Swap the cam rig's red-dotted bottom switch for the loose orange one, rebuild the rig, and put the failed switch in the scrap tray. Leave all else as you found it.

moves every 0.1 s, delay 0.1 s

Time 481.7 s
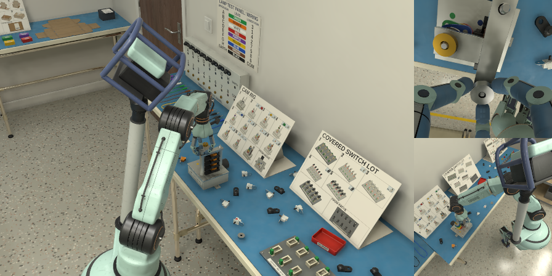C533 R493773643500600501522501403026t500478647i517510647m480511647e472689562

Rt500501499m505498500
Rt500503498i498499499m501499499
Rt500510497i490494496m507496496
Rt500514494i484491492m513492492
R500500500500488500500i484491492m514492493
R500500500500466500500t500513494i485491492
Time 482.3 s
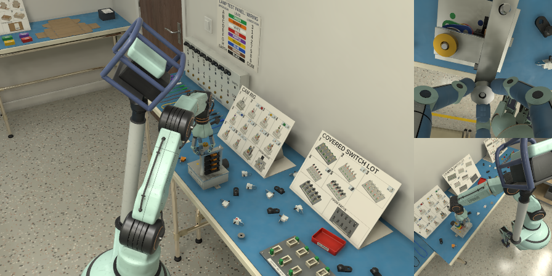C533 R493774643500600500524501403023t500480647i516510646m483510646e472689562

R500500500501450500500t500513494i485490491m515492492
R500499499501446500500t500514493i485488490m517492491
R500499499500446500500t500516493i483487489m519491490
R500500499500445500500t500517492i481487488m520490489
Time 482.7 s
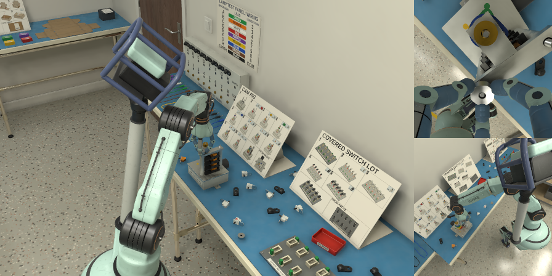C533 R493774643500600501583501444022t500481647i515510646m483509646e472689562

R500499499501444500500m519490489
R500499499501446500500
R500499499500446500500i481487488
R500499499500445500500
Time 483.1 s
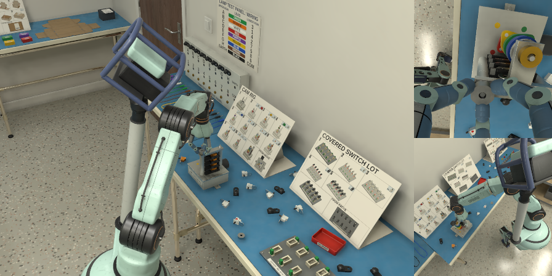C533 R493774644500600501597500524021t500481646i515510646m484509646e472689561

R500499499500446500500
R501499499500445500500
R501499499500446500500
R501499499501445500500
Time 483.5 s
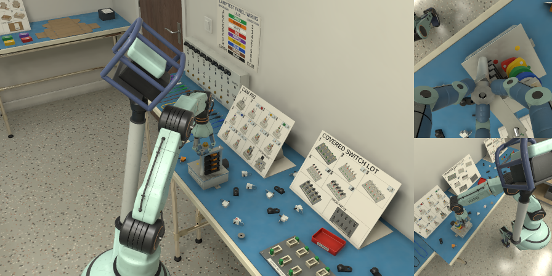C533 R492773644500600500547500588021t500481646i515510646m484509646e472689562

R501499499501446500500
R501499499500446500500
R501499499500446500500
R501499500500445500500
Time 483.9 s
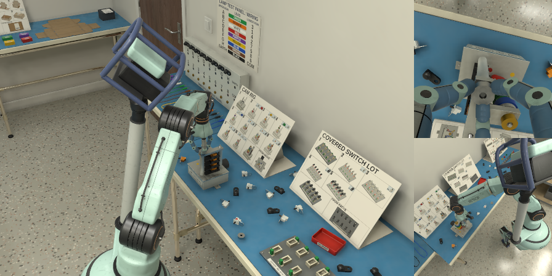C533 R492773643500600501467499594021t500481646i515510646m484509646e472689562

R501499500501446500500i481485488m520490489
R501499500501446500500
R501499500501445500500
R501500500500444500500
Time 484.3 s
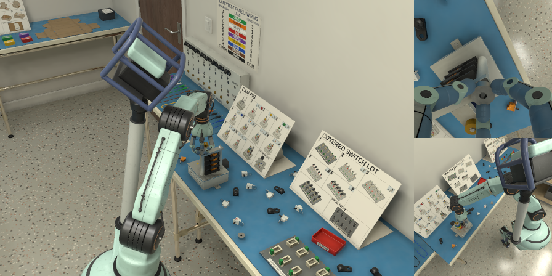C533 R492773643499600501408499540021t500481646i516510646m484510646e472689562

R501500500500445499500
R500499500501445500500
R500499500501446500500
R501500500501445500500
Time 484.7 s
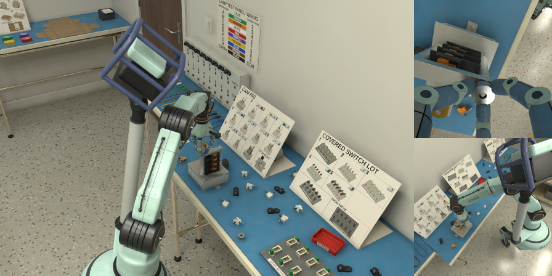C533 R493773643499600501409500459021t500482646i516510646m484510646e472689562

R500500500500458500500
R500500500500481500500
hold
hold
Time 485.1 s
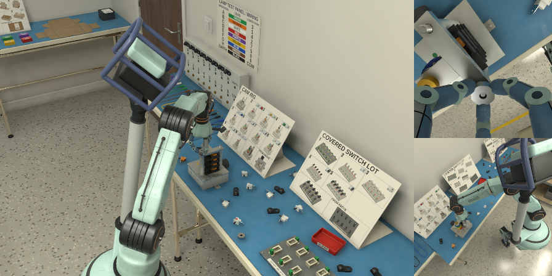C533 R493773643500600500439500421021t500481646i516510646m484510646e472689562

R500500500500500500500t500512495i485489491m515492492
Rt500504499i495496498m505497498
Rt500499500i501500500m499501500
Rt500497500i503502500m497502500
R500500500t500495500i504502500m496503500
Rt500495500i505503500m496503500
Ri504502500m497501500
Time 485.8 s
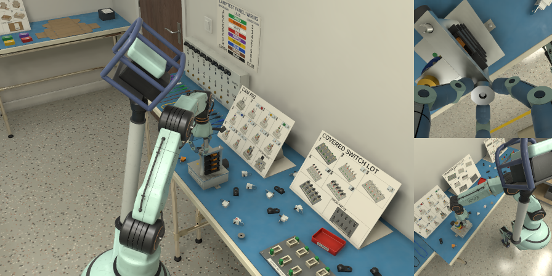C533 R493773643500600500439500421028t500478647i518511647m481511646e472689562

hold
R500500500500504500500i501500500
R500500500500523500500
R500500500500543500500
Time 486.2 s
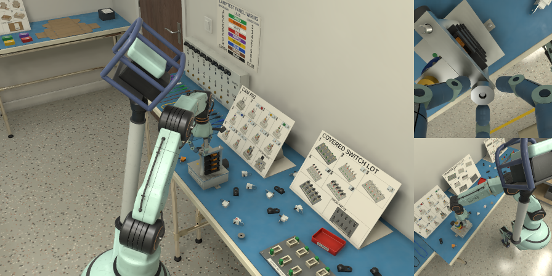C533 R493773643500600501437500422035t500474647i522513647m478513646e472689562

R500500500499552500500
R500500500499554500500
R500500500500555500500
R500500500500554500500
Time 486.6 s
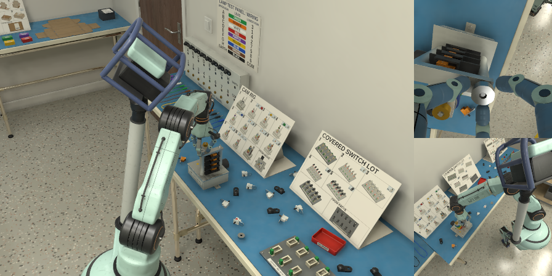C533 R493773643500600500401500484035t500474647i522513647m478512646e472689562

R501500500499555500500
R500500500499556500500
R500500500500554500500
R500500500500554500500
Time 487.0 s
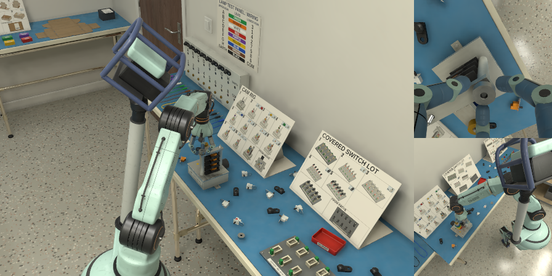C533 R493773643500600500422500563035t500474647i522513647m478512646e472689562

R500500500499555500500
R500500500499556500500
R500500500500555500500
R500500500500555500500
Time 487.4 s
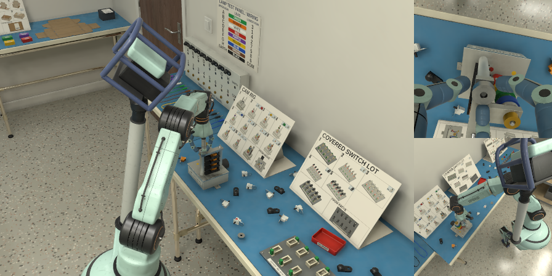C533 R493773643500600500493500600035t500474647i522513647m478512646e472689562

R500500500500554500500
R500500500500555500500
R500500500500556500500
R500500500500555500500
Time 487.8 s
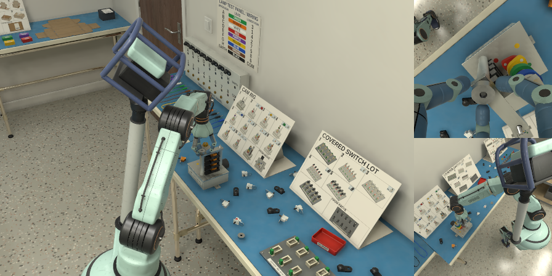C533 R493773643500600501569499572035t500474647i522513647m478512646e472689561

R500500500499554500500
R500500500499555501500
R500500500500555500500
R500500500500554500500
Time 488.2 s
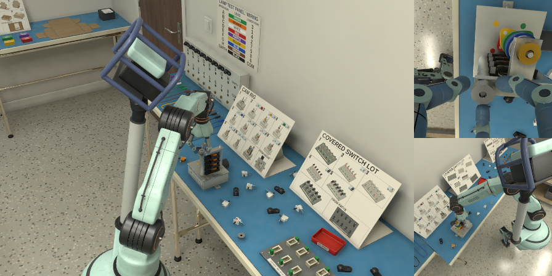C533 R493773643499600500600501497035t500474647i522513647m478512646e472689562

R500500500500555500500
R500500500499555500500
R500500500499555500500
R500500500500550499500
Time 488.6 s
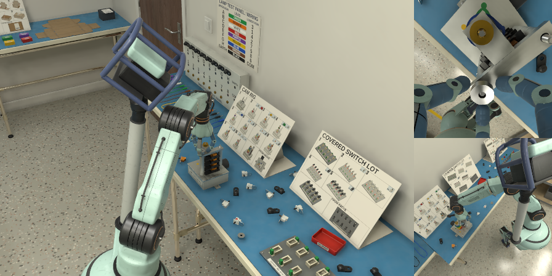C533 R493773643499600500565501424035t500474647i522513647m478512646e472689562

R500500500500532499500
R500500500500511500500
R500500500
R500500500500500500500
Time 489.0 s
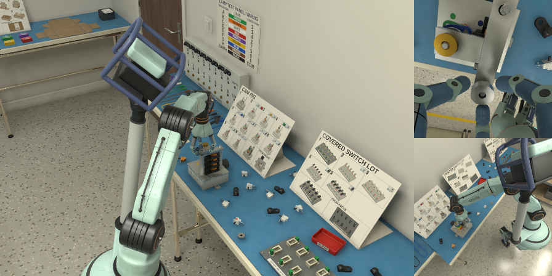C533 R493773643500600501522501403035t500474647i522513647m478512646e472689562

hold
Rt500506500i495497500m505498501
Rm508496501
Rt500506500m504498500
Rt500501500i495497500m505497500
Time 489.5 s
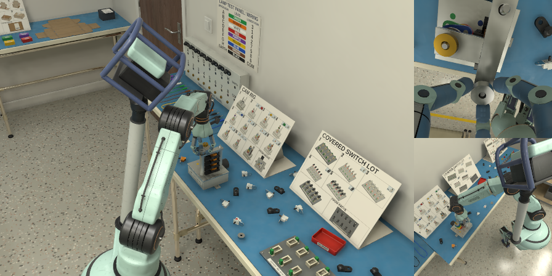C533 R493773643500600501522501403027t500479647i518511647m482511648e472689562

Rt500505498i496497498m506496497
Rt500510495i489493494m513492493
R500500500500496500500t500514494i486492492m516490491
R500500500500477500500t500513494
R500499500500457500500
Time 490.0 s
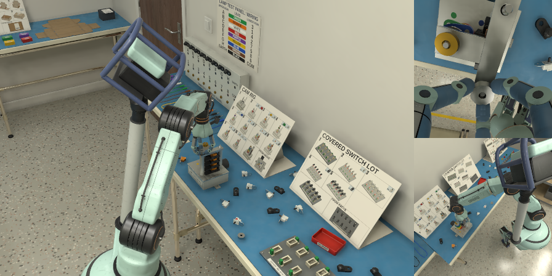C533 R493773643500600501529501404023t500480647i516510646m483510647e472689562

R500499500500447500500t500513494i487491492m517491491
R500499500501444500500t500514493i485489491m519491489
R500499499501445500500t500516493i484488490m521490488
R500499499500446500500t500516492i483487489m522490487
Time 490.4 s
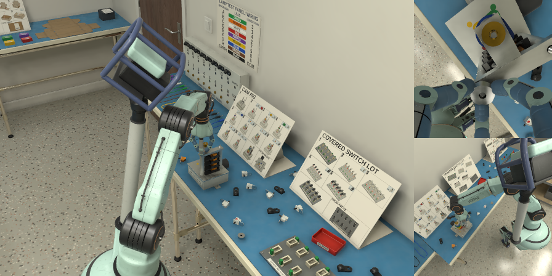C533 R493773643500600501588500453022t500481646i515510646m483508647e472689562

R500499500500445500500m521490488
R500499500500444500500m521491488
R500499499501445500500
R500499499500445501500
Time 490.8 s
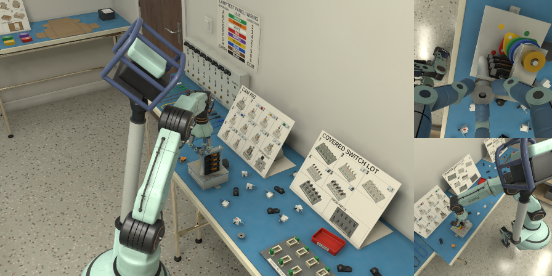C533 R493773643500600501594500533022t500481646i516510646m484509646e472689562

R500499500500445500500
R500499500500445500500
R500499499501445500500
R500499500501446500500
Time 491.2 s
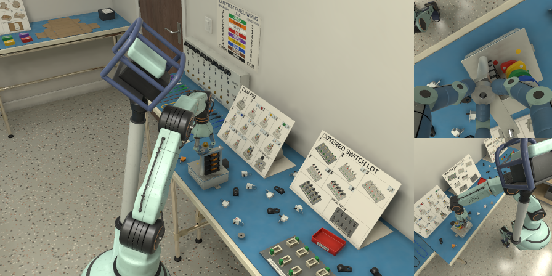C533 R493773643500600501539500592022t500481646i516510646m484509646e472689562

R500499500500445500500
R500499500500445500500i482486488
R500499499500445500500
R500499499500446500500
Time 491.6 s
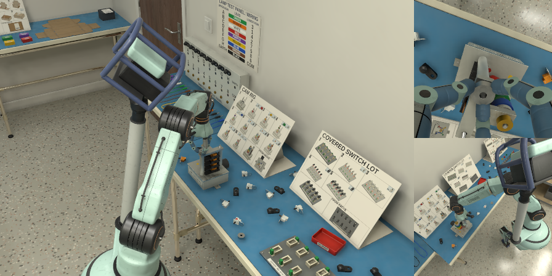C533 R493773644500600501458499591022t500481646i516510646m484509646e472689562

R500499499500445500500
R500499499501445500500
R500499499501444500500
R501499499500444500500
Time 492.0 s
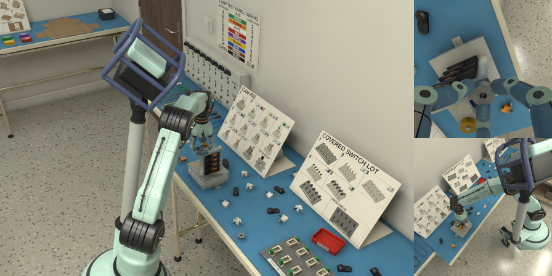C533 R492773644500600501405499530021t500481646i516510646m484509646e472689562

R501499499500446500500
R500499499501446500500
R501499499501445500500
R501499499500449500500
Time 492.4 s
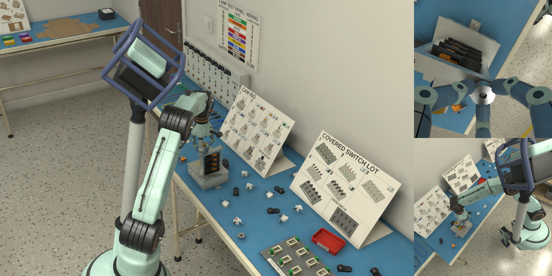C533 R492773643499600501414500449021t500481646i516510646m484509646e472689562

R501499499500469500500
R501499499500489500500
hold
hold
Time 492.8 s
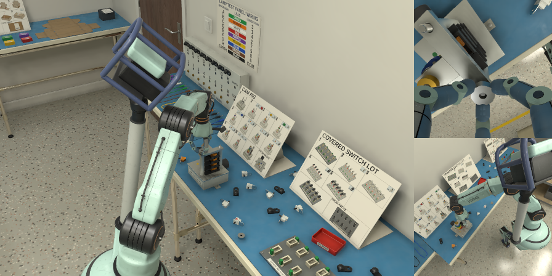C533 R492773643499600500439500421021t500481646i516510646m484509646e472689562

Rt500512495i487490492m517493492
Rt500504499i495496498m506497498
Rt500499500i501500500m499500500
Rt500497500i503501500m498502500
R500500500500500500500t500496499i504502499m497502499
R500500500i503502500m498502499
hold
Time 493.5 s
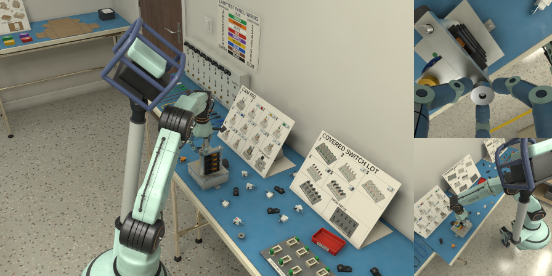C533 R493773643499600500439500421029t500477646i519511646m480511647e472689562

Rt500499500m498501500
R500500500500504500500i502501500m499501500
R500500500500523500500t500499501i502501501
R500500500500544500500
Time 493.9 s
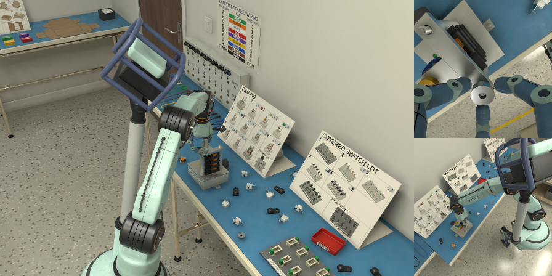C533 R493773643499600500434500425033t500476646i521512646m478512646e472689562

R500500500500554500500
R500500500499553500500
R500500500499555500500
R500500500499555500500
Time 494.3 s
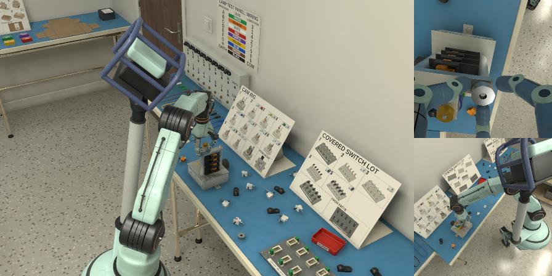C533 R493773643499600501400499495034t500475647i522513647m478512646e472689561

R500500500499554500500
R500500500500554500500
R500500500500554500500
R500500500499554500500
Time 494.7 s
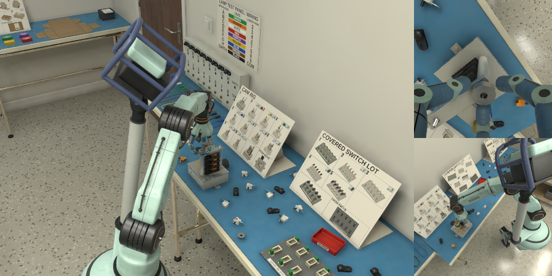C533 R493773643500600501429499570034t500475647i522513647m478512646e472689561

R500500501499554500500
R500500501500555500500
R500500500500554500500
R500500499499554500500
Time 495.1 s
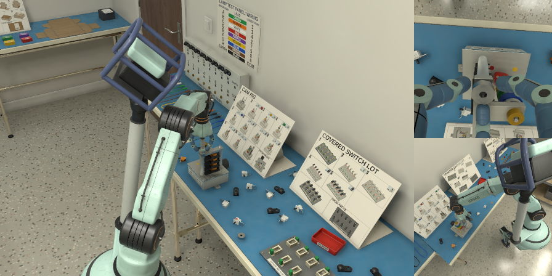C533 R493773643500600501504499600034t500475647i522513647m478512646e472689562

R500500500499554500500
R500500500500555500500
R500500500500555500500
R500500500500555500500
